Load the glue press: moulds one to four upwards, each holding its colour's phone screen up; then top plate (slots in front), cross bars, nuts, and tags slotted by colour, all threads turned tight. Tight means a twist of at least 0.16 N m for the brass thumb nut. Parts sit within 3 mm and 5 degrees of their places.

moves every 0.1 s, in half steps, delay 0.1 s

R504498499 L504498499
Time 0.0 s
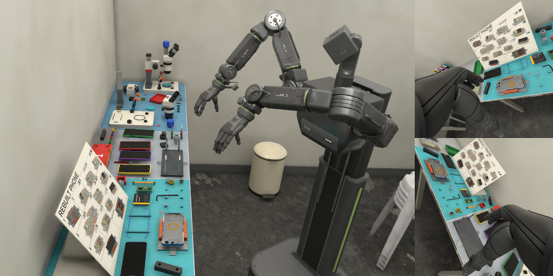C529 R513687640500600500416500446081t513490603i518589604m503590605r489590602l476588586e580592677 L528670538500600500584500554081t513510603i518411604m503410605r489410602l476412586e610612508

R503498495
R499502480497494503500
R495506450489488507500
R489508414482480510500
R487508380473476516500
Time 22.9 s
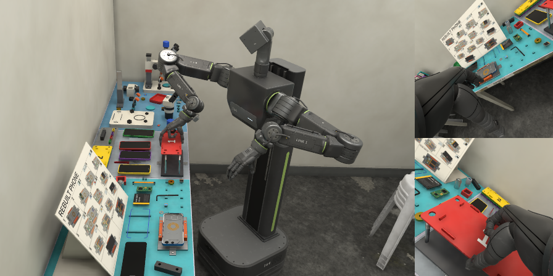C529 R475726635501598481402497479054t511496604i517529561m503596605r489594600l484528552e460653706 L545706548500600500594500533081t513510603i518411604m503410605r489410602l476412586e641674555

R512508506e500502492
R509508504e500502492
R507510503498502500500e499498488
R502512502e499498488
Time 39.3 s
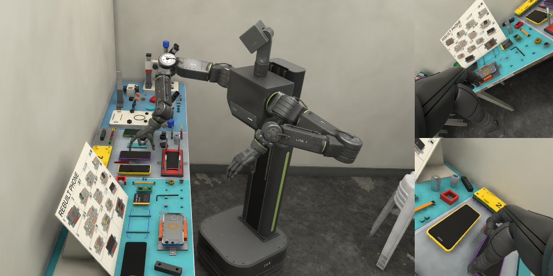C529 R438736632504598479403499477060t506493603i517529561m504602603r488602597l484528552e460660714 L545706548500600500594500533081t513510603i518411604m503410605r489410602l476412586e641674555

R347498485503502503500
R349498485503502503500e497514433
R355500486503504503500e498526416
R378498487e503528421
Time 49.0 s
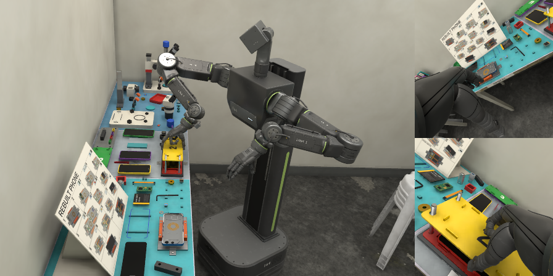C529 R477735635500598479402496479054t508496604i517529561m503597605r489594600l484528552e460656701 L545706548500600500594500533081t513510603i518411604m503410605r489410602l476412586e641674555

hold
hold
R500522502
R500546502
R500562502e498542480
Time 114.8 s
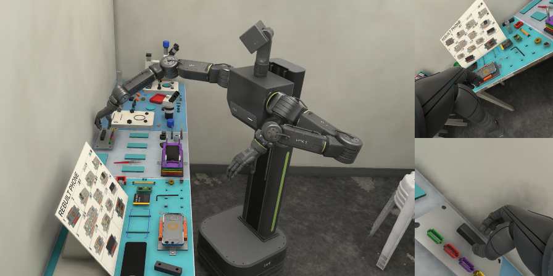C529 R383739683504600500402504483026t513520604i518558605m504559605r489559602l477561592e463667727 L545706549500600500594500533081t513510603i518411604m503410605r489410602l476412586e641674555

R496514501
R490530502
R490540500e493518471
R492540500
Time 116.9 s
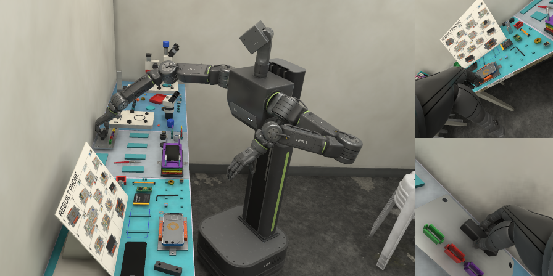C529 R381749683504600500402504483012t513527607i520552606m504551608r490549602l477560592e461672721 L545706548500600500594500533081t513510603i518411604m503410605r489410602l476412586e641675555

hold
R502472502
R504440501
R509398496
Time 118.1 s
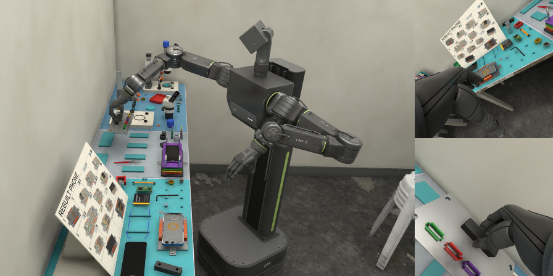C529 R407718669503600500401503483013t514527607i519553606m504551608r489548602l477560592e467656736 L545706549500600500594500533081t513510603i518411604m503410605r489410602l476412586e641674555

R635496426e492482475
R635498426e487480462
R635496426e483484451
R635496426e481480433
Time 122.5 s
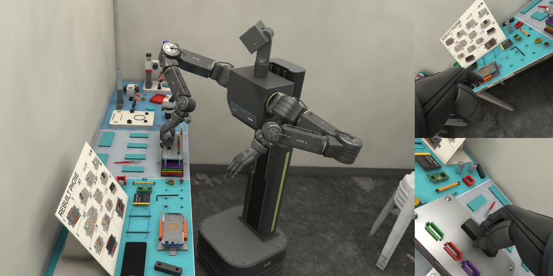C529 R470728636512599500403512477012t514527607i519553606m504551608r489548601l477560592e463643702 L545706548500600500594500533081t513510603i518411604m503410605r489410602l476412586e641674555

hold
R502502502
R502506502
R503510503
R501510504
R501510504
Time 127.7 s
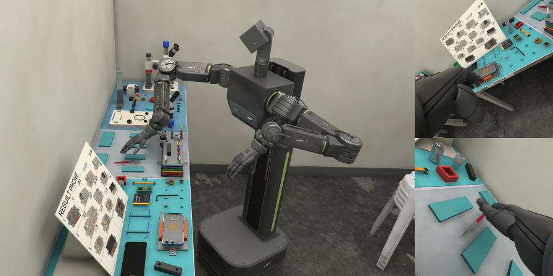C529 R434748640492600497408491461031t557576570i522617586m504623591r486611592l468594581e460667716 L545706548500600500594500533081t513510603i518411604m503410605r489410602l476412586e641674555

Rt496499503i501495505m500484512r500494505l499502498
Rt495491511i502485512m500435515r503454518l501485511
Rt489485515i502481514m501411484r506419497l509447510
Rt483483513i502486509m501431453r506425461l514432482
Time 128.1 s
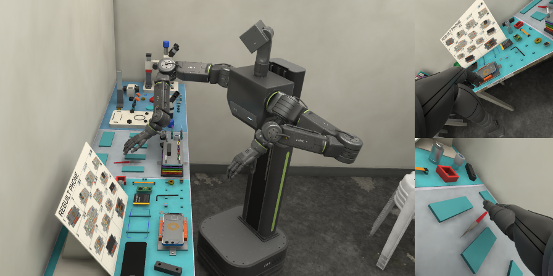C529 R434748640492600497408491461002t545581571i524608594m504582606r486590601l468592581e460667716 L545706548500600500594500533081t513510603i518411604m503410605r489410602l476412586e641674555

Rt484490505i501491505m501472453r508460451l511451461
Rt490494502i500493503r503492469l507482466
Rm500500493r499500491l503499486
Rt500498501m500500497r499501495l501501495
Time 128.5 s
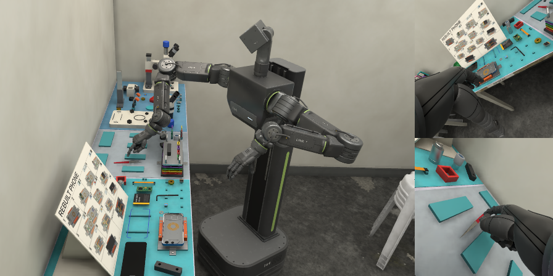C529 R434748640492600497408491461000t528568579i525595601m505534556r492531554l481531551e460667716 L545706548500600500594500533081t513510603i518411604m503410605r489410602l476412586e641674555

R500506502
R502518502t500499500
R503526503t500499500l500500499
R503530503
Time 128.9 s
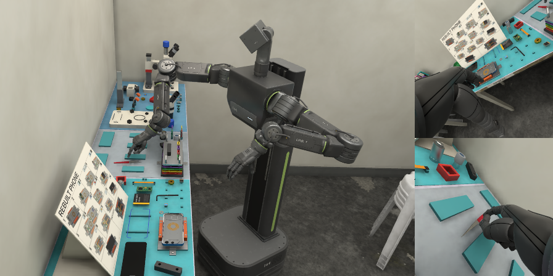C529 R434750640492600497408491461000t527566580i524593602m505534553r492532550l482532546e460668716 L545706548500600500594500533081t513510603i518411604m503410605r489410602l476412586e641674555

R503526503
R502518502
R500512502
R500508502
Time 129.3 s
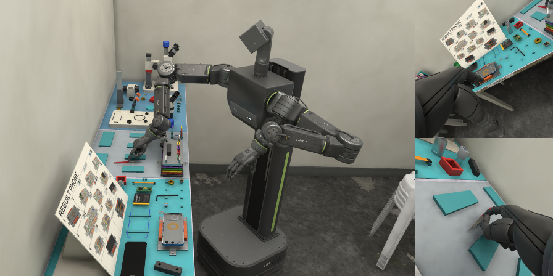C529 R434754640492600497408491461000t528566580i524593602m505534553r492532550l481531546e460671715 L545706548500600500594500533081t513510603i518411604m503410605r489410602l476412586e641674555

R502506502
hold
hold
R500500502i500499500
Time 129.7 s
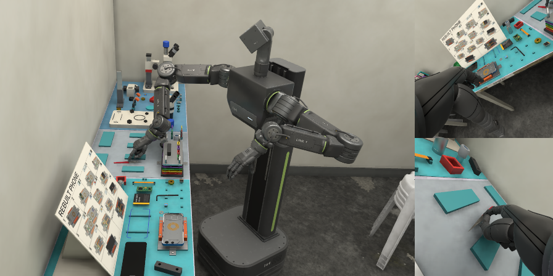C529 R435755640492600497408491461000t528566580i524593602m505534553r492532550l481531546e460672715 L545706548500600500594500533081t513510603i518411604m503410605r489410602l476412586e641674555

hold
hold
hold
R502496500
Re498494492
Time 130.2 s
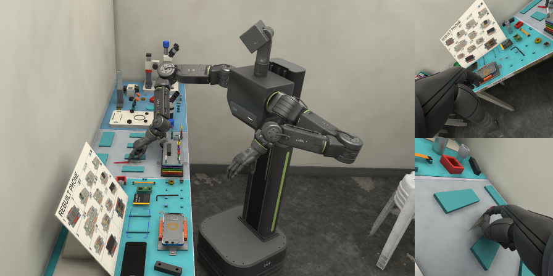C529 R435755640492600497408491461000t528566580i524592602m505534553r492532550l481531546e460672715 L545706548500600500594500533081t513510603i518411604m503410605r489410602l476412586e641674555

Ri499499501
R502500500
R502500498i500500501
Ri501500500
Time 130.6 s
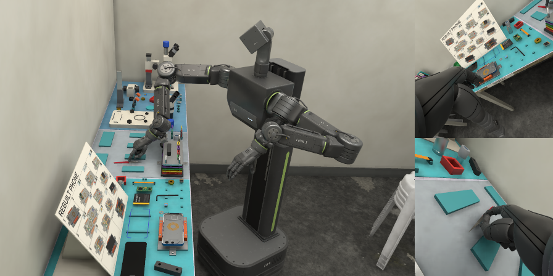C529 R435755640492600497408491461000t528566580i524592602m505534553r492532550l481531546e460671714 L545706548500600500594500533081t513510603i518411604m503410605r489410602l476412586e641674555

R502500498i501501499
R501500496
R501500496
R501500496i500499500
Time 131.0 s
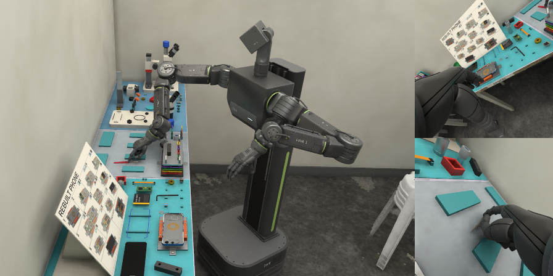C529 R435755639492600497408491461000t528566580i525593602m505534553r492532550l481531546e460671713 L545706548500600500594500533081t513510603i518411604m503410605r489410602l476412586e641674555

R503500495
R503500495
R503502495
R503502495
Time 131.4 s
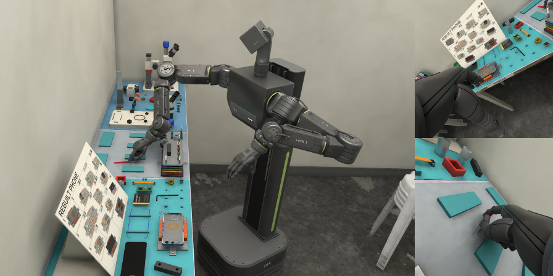C529 R435755638492600497408491461000t528566580i524592602m505534553r492532550l481531546e460672712 L545706548500600500594500533081t513510603i518411604m503410605r489410602l476412586e641674555

R503500493
R503498493
R503488493
R501476494
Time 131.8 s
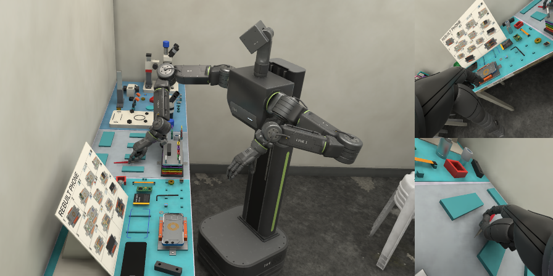C529 R435756637492600497408491461000t528566580i524592602m505534553r492532550l481531546e460672711 L545706548500600500594500533081t513510603i518411604m503410605r489410602l476412586e641674555

R501462496
R502454498
R502464500
Re500488498
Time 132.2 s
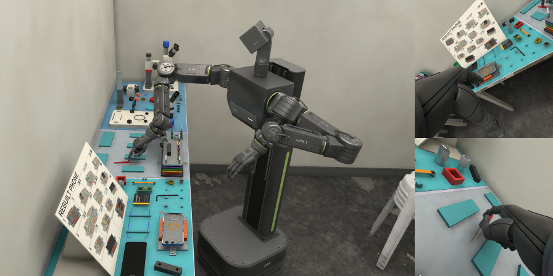C529 R435749636492600497408491461000t528566580i524592602m505534553r492532550l481531546e460669712 L545706548500600500594500533081t513510603i518411604m503410605r489410602l476412586e641674555

hold
hold
hold
R498510511
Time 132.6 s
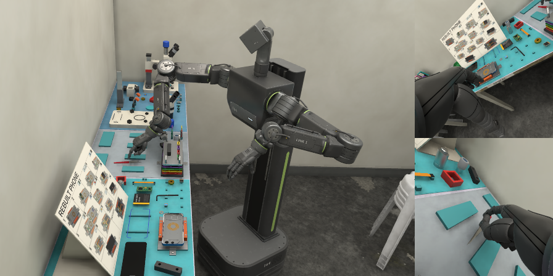C529 R435748635492600497408491461000t528566580i524592602m505534553r492532550l481531546e460668712 L545706548500600500594500533081t513510603i518411604m503410605r489410602l476412586e641674555

R497520521
R496528528
R496528526
R498522517
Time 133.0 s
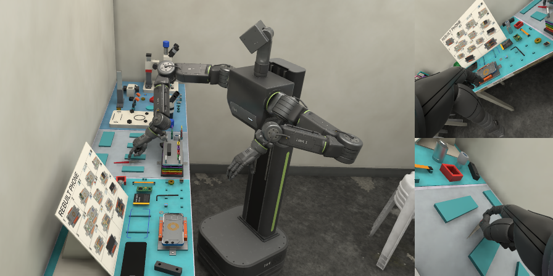C529 R435751638492600497408491461000t528566580i524592602m505534553r492532550l481531546e460669713 L545706548500600500594500533081t513510603i518411604m503410605r489410602l476412586e641674555

R500516508
R500512502
R500510502
hold
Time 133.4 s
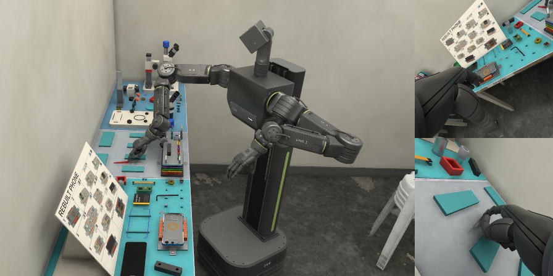C529 R434755640492600497408491461000t528566580i524592602m505534553r492532550l481531546e460671714 L545706548500600500594500533081t513510603i518411604m503410605r489410602l476412586e641674555

R502502502
hold
Ri499499501
hold
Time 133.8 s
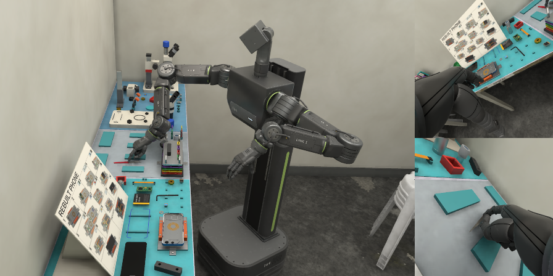C529 R434755640492600497408491461000t528566580i525592602m505534553r492532550l481531546e460672714 L545706548500600500594500533081t513510603i518411604m503410605r489410602l476412586e641674555

Ri499500501
hold
hold
Ri500498500
R500500500
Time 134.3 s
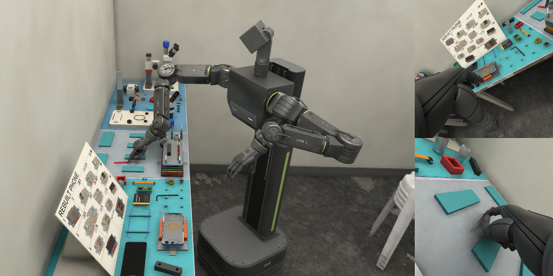C529 R434755640492600497408491461000t528566580i524592603m505534553r492532550l481531546e460672714 L545706548500600500594500533081t513510603i518411604m503410605r489410602l476412586e641674555

R502500498
R501500496i501501499
hold
R502498498
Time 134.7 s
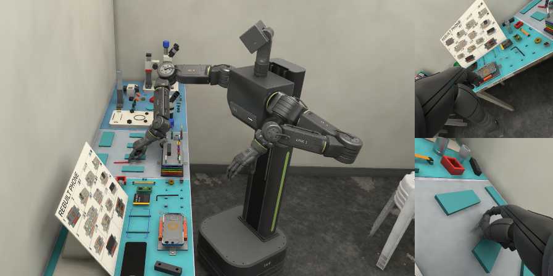C529 R434756639492600497408491461000t528566580i524591602m505534553r492532550l481531546e460672714 L545706548500600500594500533081t513510603i518411604m503410605r489410602l476412586e641674555

R502500498
R502500498i500499501
R502500498e498494492
R502500498i500499501
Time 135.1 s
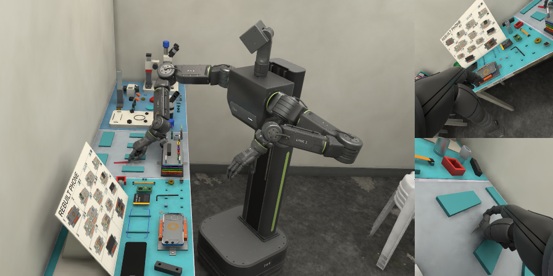C529 R435756639492600497408491461000t528566580i525592601m505534553r492532550l481531546e460672713 L545706548500600500594500533081t513510603i518411604m503410605r489410602l476412586e641674555

hold
Ri499500500
hold
hold
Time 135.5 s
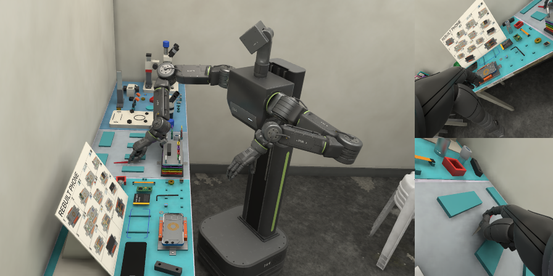C529 R435756638492600497408491461000t528566580i524592602m505534553r492532550l481531546e460672712 L545706548500600500594500533081t513510603i518411604m503410605r489410602l476412586e641675555

Ri500501500
R500494502
R496486501
R493480506
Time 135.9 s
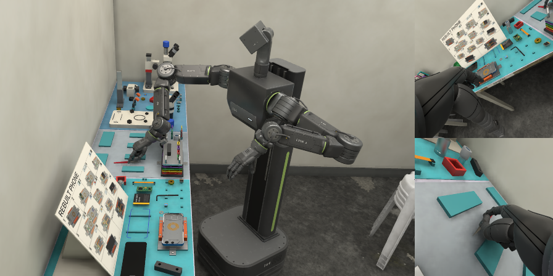C529 R435756638492600497408491461000t528566580i524593602m505534553r492532550l481531546e460672712 L545706548500600500594500533081t513510603i518411604m503410605r489410602l476412586e641675555

R493484516
R496490526e505506532
R495498532e506510538
R496504530e507516529
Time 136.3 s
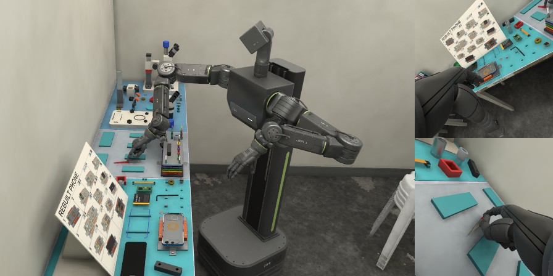C529 R433753640492600497408491461000t528566580i524593602m505534553r492532550l481531546e460670715 L545706548500600500594500533081t513510603i518411604m503410605r489410602l476412586e641675555

R496510519e504510516
R500514510
R500516502
R500512500
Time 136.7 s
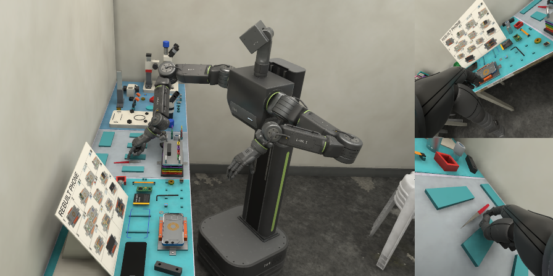C529 R433755644492600497408491461000t528566580i524593602m505534553r492532550l481531546e461673719 L545706549500600500594500533081t513510603i518411604m503410605r489410602l476412586e641674555

hold
hold
R502500502
hold
hold
